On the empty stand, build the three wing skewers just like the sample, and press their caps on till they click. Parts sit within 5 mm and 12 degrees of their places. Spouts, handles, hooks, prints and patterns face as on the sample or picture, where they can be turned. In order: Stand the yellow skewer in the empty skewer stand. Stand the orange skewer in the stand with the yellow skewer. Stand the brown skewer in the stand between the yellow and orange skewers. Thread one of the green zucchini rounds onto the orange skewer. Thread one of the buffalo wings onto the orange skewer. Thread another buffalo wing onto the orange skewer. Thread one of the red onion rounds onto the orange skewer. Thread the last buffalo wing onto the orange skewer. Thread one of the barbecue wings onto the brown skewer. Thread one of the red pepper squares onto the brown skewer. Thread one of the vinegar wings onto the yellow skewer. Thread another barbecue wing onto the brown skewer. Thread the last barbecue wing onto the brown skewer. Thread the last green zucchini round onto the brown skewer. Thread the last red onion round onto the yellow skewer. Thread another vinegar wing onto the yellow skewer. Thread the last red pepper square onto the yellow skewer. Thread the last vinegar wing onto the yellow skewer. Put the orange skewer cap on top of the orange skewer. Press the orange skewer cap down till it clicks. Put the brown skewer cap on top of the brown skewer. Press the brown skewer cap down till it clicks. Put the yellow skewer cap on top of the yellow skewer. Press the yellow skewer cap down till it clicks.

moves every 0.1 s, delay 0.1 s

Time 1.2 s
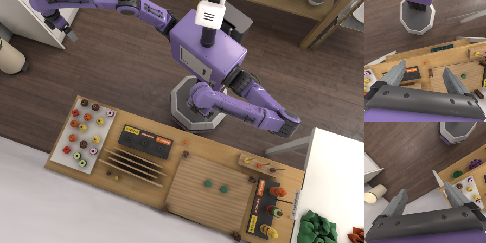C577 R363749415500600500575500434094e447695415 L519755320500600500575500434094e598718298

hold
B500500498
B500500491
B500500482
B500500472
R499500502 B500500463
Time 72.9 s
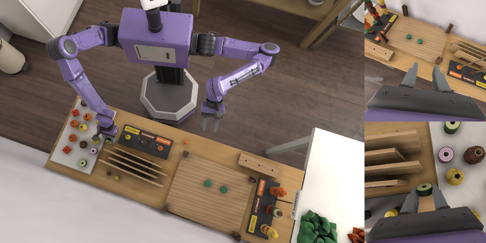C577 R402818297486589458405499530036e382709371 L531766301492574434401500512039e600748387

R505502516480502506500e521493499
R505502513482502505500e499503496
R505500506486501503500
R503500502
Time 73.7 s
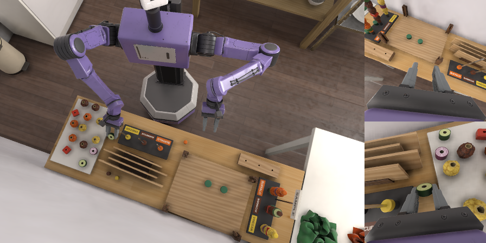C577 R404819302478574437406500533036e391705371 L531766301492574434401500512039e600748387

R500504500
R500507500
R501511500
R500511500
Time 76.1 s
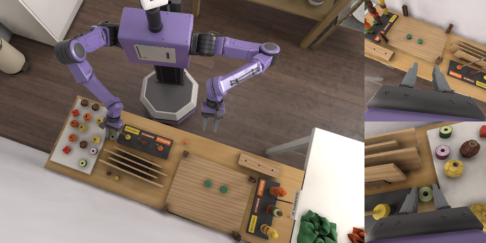C577 R403823300478574437406500533036e390709368 L531766301492574434401500512039e600748387

hold
hold
R502487501
R506474503
R518462509
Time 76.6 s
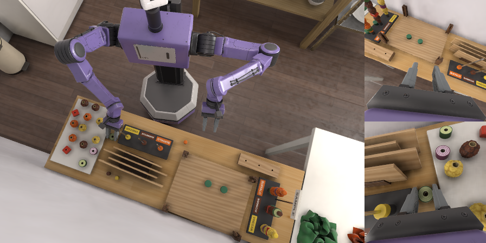C577 R403821300478574437406500533036e391708368 L531766301492574434401500512039e600748387

R533458517
R545459524
R552461527500500500500e538471536
R554464528e535476537
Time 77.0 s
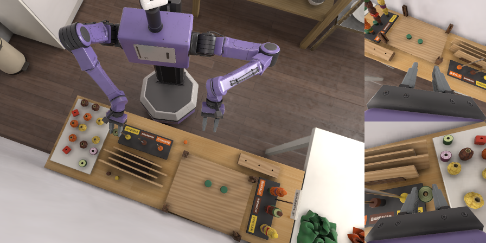C577 R413808305478574437406500533036e399698377 L531766301492574434401500512039e600748387

R556465526e521482531
R557464520e503490519
R558461512e486499504
R557459500e484504493
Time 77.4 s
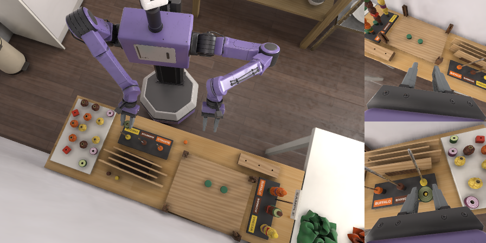C577 R430797313478574436406500533036e407692388 L531766301492574434401500512039e600748387

R554458488e495506489
R551458476e507506487
R548459467e515508485
R546461461e519510481
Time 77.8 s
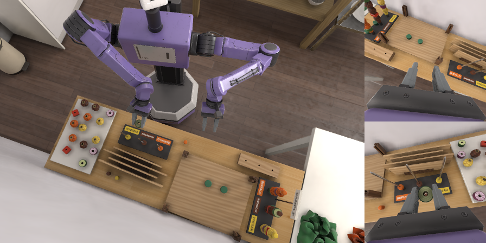C577 R447784310478574437406500533036e405693385 L531766301492574434401500512039e600748387

R543463457
R541469452
R539478450
R533492454
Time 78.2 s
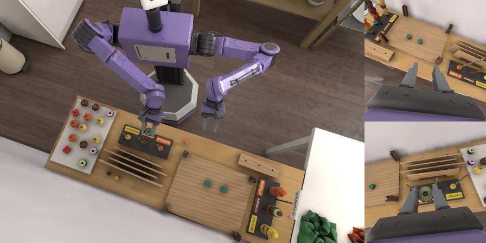C577 R461772296478575437406499533036e412697379 L531766301492574434401500512039e600748387

R526502462
R515506475
R507505487
hold
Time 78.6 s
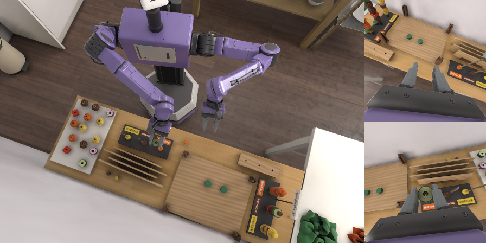C577 R470772284478575437406499533036e420704371 L531766301492574434401500512039e600748387

hold
hold
hold
R500504500
R499509500
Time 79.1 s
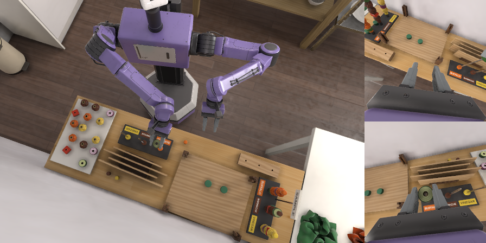C577 R470772284478574437405500533036e421705370 L531766301492574434401500512039e600748387

R499514500
R500516500
R500512500
R500507500
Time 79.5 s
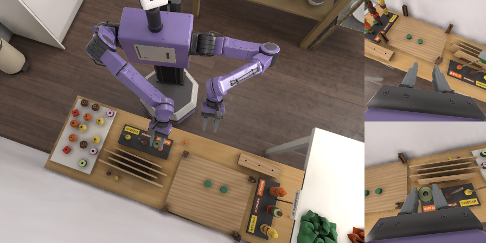C577 R470776284478574437406500533036e422706370 L531766301492574434401500512039e600748387

hold
hold
hold
R500512500e499505495
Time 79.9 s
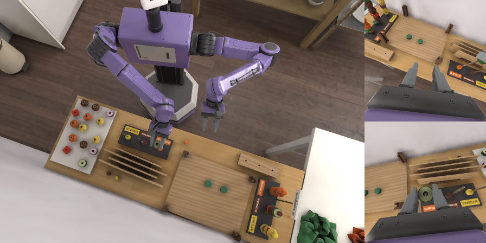C577 R470777284478574436405500533036e422706369 L531766301492574434401500512039e600748387

R500524500
R500539500
R499549500e506519485
R500557500e504525480
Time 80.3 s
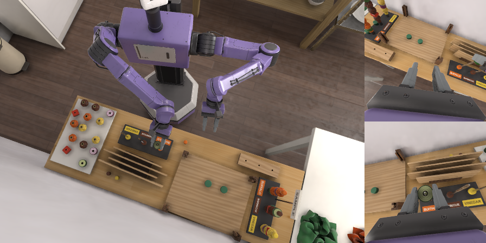C577 R470784284478574436406500533036e423708368 L531766301492574434401500512039e600748387

R500559500e500530476
R500558500e496534474
R500554500e493536475
R500544500e494531480
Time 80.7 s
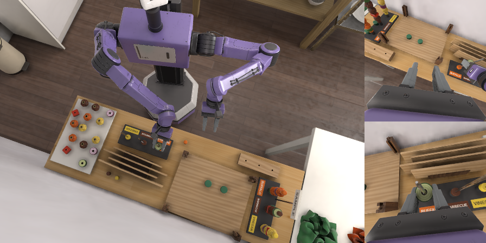C577 R470802284478574436406500533036e424716361 L531766301492574434401500512039e600748387

R500533500
R500519500
hold
hold
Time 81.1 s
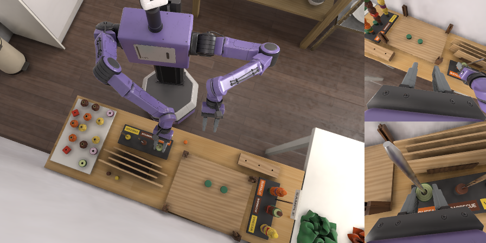C577 R470811284478574437406500533036e423724356 L531766301492574434401500512039e600748387

hold
R499501500
hold
R499501500500500500508
R500500500
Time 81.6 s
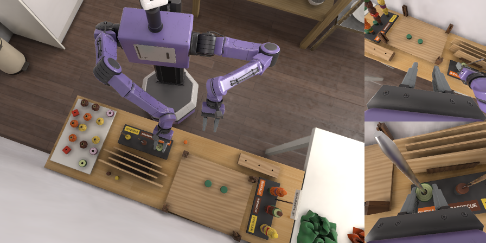C577 R470812284478574437405500533036e423725356 L531766301492574434401500512039e600748387

hold
hold
R500493500
R499483499
R499473499
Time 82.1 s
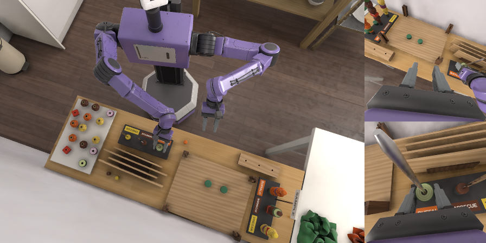C577 R470812284478574437405500533044e423725356 L531766301492574434401500512039e600748387

R499469499
R500473500
R500483500
hold
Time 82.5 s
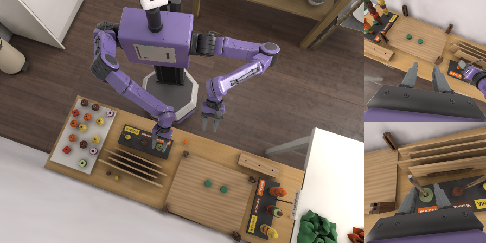C577 R470803284478574437405500533044e421720358 L531766301492574434401500512039e600748387

hold
hold
hold
R500500501500500500473
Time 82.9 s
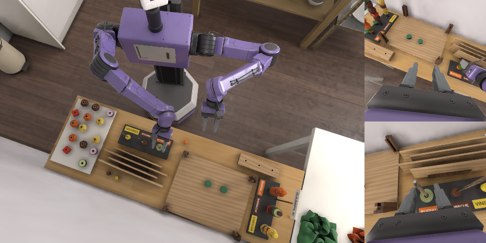C577 R470801283478574437405500533044e421719358 L531766301492574434401500512039e600748387

hold
hold
R500500500
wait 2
R500510500e499507496
R500519500
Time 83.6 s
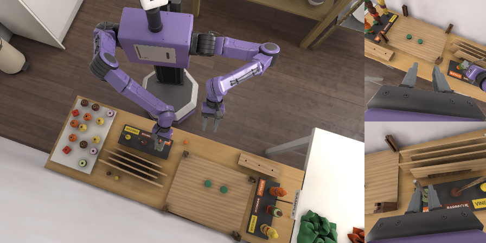C577 R470801283478574437405500533017e421719359 L531766301492574434401500512039e600748387

R500524500
R500521500
R500515500
hold
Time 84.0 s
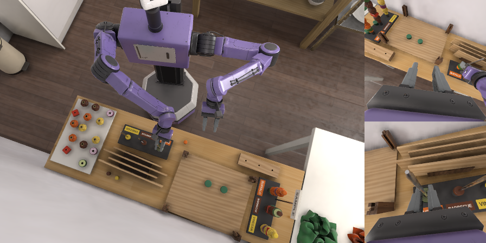C577 R470807283478574437406500533017e422722357 L531766301492574434401500512039e600748387

hold
hold
R500500500
R500498500501500500534
R500497500
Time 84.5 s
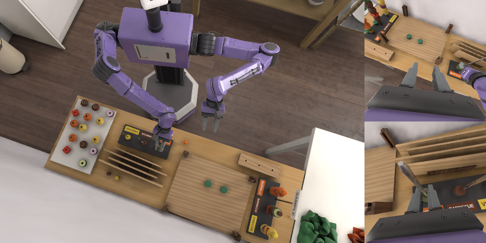C577 R470808283478574436406500533017e422723357 L531766301492574434401500512039e600748387

hold
hold
R500498502
R502494512
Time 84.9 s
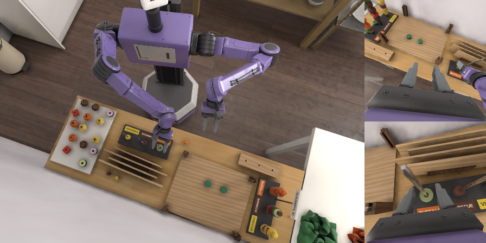C577 R470808283478574437406500533051e422723357 L531766301492574434401500512039e600748387

R502489524
R490486537e487473515
R473486544e475467519
R454491543500501500500e464467520
